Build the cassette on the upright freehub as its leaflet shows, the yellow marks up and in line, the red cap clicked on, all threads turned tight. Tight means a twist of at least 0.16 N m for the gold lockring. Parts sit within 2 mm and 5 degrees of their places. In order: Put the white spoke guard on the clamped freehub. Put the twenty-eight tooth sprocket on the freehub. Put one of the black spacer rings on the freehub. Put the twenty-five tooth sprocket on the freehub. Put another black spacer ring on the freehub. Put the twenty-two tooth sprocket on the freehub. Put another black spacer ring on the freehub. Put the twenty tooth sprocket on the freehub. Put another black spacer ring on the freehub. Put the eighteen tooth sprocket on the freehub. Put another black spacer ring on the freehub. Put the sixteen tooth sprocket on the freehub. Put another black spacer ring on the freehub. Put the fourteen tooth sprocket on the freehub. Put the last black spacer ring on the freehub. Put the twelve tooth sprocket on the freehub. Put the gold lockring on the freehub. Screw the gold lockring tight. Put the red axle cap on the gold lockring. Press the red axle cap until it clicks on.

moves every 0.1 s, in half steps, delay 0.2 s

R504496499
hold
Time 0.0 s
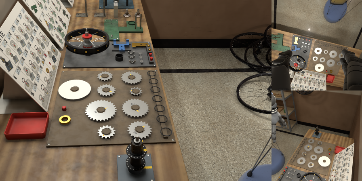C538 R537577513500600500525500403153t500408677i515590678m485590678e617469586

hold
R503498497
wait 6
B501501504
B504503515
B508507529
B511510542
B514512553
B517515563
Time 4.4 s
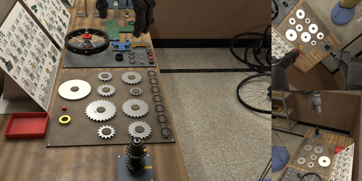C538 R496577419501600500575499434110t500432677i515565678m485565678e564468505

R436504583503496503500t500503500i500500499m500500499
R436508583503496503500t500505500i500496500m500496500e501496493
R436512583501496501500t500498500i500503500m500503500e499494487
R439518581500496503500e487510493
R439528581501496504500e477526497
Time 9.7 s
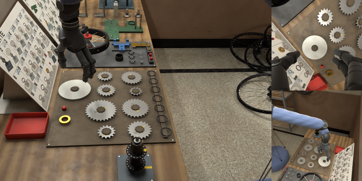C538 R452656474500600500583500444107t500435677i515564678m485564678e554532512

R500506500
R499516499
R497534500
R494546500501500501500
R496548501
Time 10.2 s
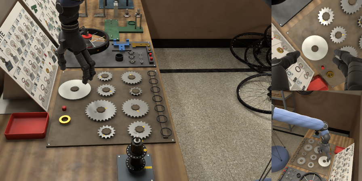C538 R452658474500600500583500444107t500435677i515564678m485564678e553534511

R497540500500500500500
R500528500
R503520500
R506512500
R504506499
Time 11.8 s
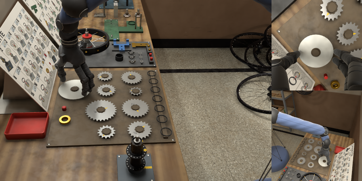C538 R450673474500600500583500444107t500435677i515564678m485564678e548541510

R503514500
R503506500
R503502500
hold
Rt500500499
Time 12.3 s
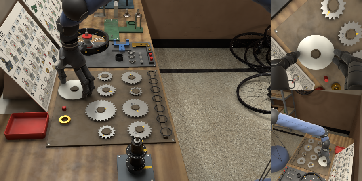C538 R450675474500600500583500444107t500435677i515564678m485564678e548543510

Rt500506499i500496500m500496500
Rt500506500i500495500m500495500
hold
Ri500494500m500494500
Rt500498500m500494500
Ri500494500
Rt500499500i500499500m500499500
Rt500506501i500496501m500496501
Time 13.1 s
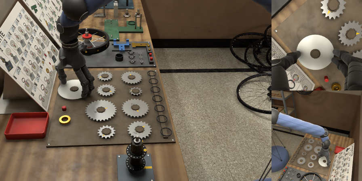C538 R450675474500600500583500444101t500437676i515560678m485560678e548543510

Rt500510501i500493501m500493501
Rt500513500i500491500m500491500
Rm500491500
Rt500513500i500492500m500492500
Ri500491500m500491500
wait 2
R506490500
R508476497
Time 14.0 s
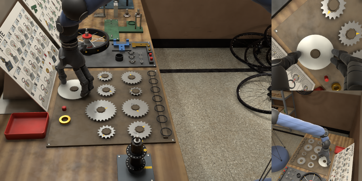C538 R450675474500600500583500444096t500438677i515557678m485557678e547543510

R516454484501498501500
R525436469
R540434446500496500500
R550442428500494500500
R555454419500494500500
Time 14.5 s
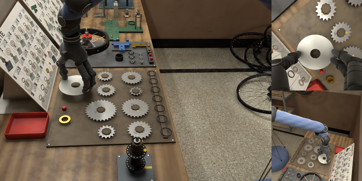C538 R454666469499600500583501445096t500438677i515557678m485557678e550538511

R558462417500494497500
R559466415500494497500
R559468415499494499500
R559466415499494499500
R558464417500494500500
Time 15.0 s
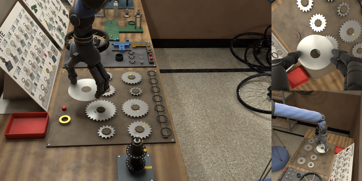C538 R467656449500600501586501449096t500438677i515557678m485557678e554528507

R558466417500494500500
R559466415499494499500
R559466415499494499500
R559466415499494499500
R559468415499494499500
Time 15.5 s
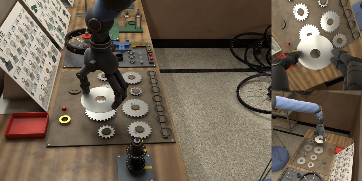C538 R482647426499600501589501454096t500438677i515557678m485557678e557520500

R559470415499494499500
R561472417499494499500
R561476414499494499500e486506463
R561484414499494499500e476520465
R555494419499496499500e479516459
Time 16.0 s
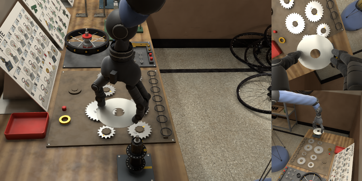C538 R500639400499600501591501460096t500438677i515557678m485557678e559513488

R548506432499496499500e472528466
R538518448499496499500e467538476
R521526473e475532486
R510524490e484522493
R506516497
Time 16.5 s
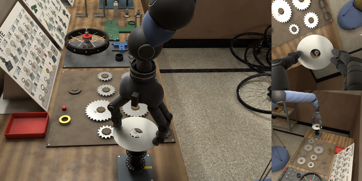C538 R512641382500600501593501463096t500438677i515557678m485557678e553518479

R504508499
R503502500
hold
hold
hold
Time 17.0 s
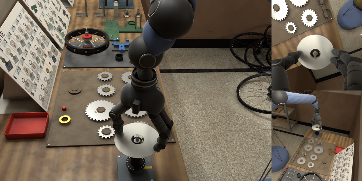C538 R512645381500600500593500463096t500438677i515557678m485557678e551521478

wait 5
R503500500
R501504499
R501506499
R504504499
R504500499
R503498500
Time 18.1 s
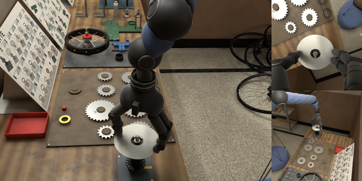C538 R512646381500600500593500463096t500438677i515557678m485557678e551521477

R503498500
hold
hold
hold
R503502500
R503510500
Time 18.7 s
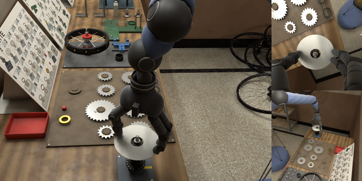C538 R512647381500600500593500463096t500438677i515557678m485557678e550521477

R503518500
R503522500
R503522500
R503522500
R504518501
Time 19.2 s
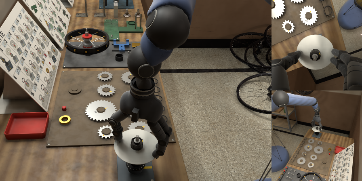C538 R512652381500600500593500463096t500438677i515557678m485557678e549523476

R503512500
hold
R503500500
hold
hold
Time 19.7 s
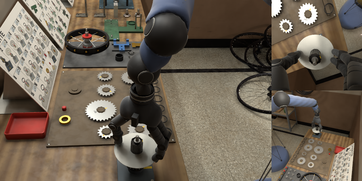C538 R512656381500600500593500463096t500438677i515557678m485557678e548525476

R503498500
hold
hold
hold
R503496500
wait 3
R504498499500498500500t500509500i500493500m500493500
R504500499t500503500i500498500m500498500
Rt500499500i500501500m500501500
Rt500498500i500503500m500503500
Rt500496500i500504500m500504500
R503498500t500495500i500507500m500507500
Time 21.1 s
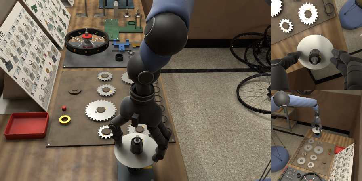C538 R512656381500600500593500464097t500438677i515557678m485557678e548525476

R503488500t500495500i500508500m500508500
R503474500t500496500
R503448500t500499500i500502500m500502500
R503428500500496500500t500509500i500495500m500495500
R499426510500490500500t500509500
R490440524500488500500t500506500i500495500m500495500
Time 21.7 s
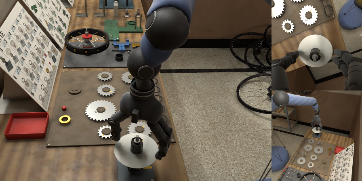C538 R512650380500600500593500464111t500432677i515565678m485565678e550522477

R476464549500488500500t500501500i500495500m500495500
R465484572501486501500
R458500588503486500500t500501500i500497500m500497500e500518557
R456512592501486499500t500502500i500498500e496526558
R456524592500486500500t500499500i500498500m500498500
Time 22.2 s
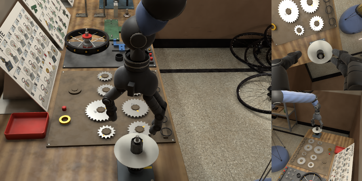C538 R507638391500600499597500475096t500440677i515558678m485558678e555517486

R458530590501486501500t500504500i500495500m500495500
R459536586501486501500t500501500i500499500m500499500
R459542586501486501500t500505500i500497500m500497500
R459544586501486501500t500501500i500502500m500502500
R458546585501486501500t500500499
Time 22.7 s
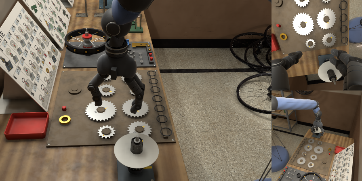C538 R494645415501600499599499488090t500442677i515554678m485554678e555524502

R460552582501486501500t500499500
R465556575501486501500t500499500
R475556557501488501500e486542520
R483552537500490503500
R492544520
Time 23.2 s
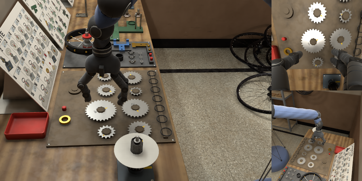C538 R482660438501600500600499502091t500443676i515556678m485556678e554533513

R501532507501498501500
R504518501
R503506500
R503500500
hold
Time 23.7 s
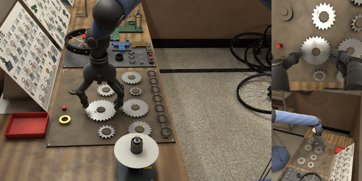C538 R480671444501600500600499507091t500443677i515556678m485556678e551539515

hold
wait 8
R501498501
hold
hold
hold
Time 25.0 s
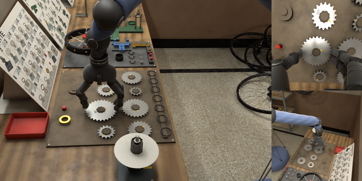C538 R479672444500600500600500507091t500443677i515556678m485556678e551539515

R504506501
R503514503
R503516503
R503508500
R503502500
Rt500504500i500495500m500495500
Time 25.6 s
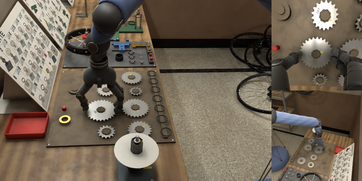C538 R479675444501600500600499507091t500443677i515556678m485556678e551541514

Rt500505500
Ri500495500
Rt500501500i500499500m500499500
Rt500504500i500496500m500496500
Rt500508500i500493500m500493500
Rt500510500i500491500m500491500
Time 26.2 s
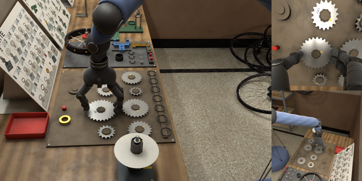C538 R479675444501600500600499507085t500446676i515554678m485554678e550541514

hold
Rt500511499i500490500m500490500
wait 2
R503490500
R506476497
R511450486499502501500
R518430473500506500500
R528424452501510501500
R534428435501514501500
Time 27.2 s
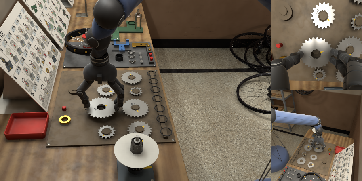C538 R480669442501600499600499506085t500446676i515553678m485554678e552538515

R540438424500516500500
R542444421500516497500
R544446422500516497500
R545446418500516500500
R544448417500516500500
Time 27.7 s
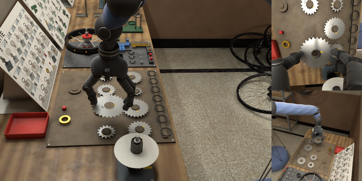C538 R490652423500600500600500492085t500446676i515553678m485554678e554528507

R544450417499516499500e494482452
R545458415499516499500e493486450
R547464414500516500500e494486443
R548476412500516500500e493490442
R547488414499516499500e490494442
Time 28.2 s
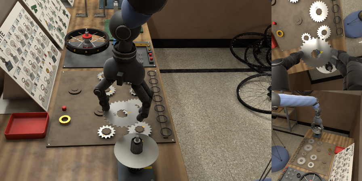C538 R502640400500600501597500476085t500446676i515553678m485554678e555520493

R537508432499512499500
R527522453497508500500
R516528476497504500500
R508524492
R504516499
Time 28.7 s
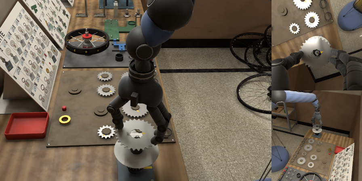C538 R511641382500600501594500465085t500446676i515553678m485554678e553518479

R503508500
hold
hold
hold
hold
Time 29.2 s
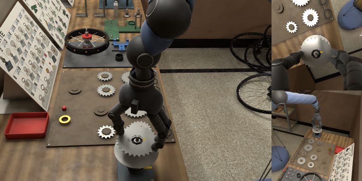C538 R511645381500600500594500465085t500446676i515553678m485554678e551520478

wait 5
R503500500500502500500
R503504500
R503504500
R503502500
hold
R504502501
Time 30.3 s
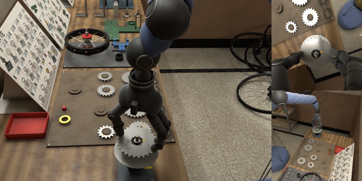C538 R511646381500600500593499464085t500446676i515553678m485554678e551521478

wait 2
R504498501
R506496500
R506496500501502501500
hold
R504496501500498500500
hold
R503496500500502500500
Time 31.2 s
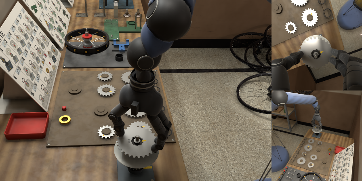C538 R512647381500600500593500463085t500446676i515553678m485553678e551521478

hold
R503498500
hold
hold
hold
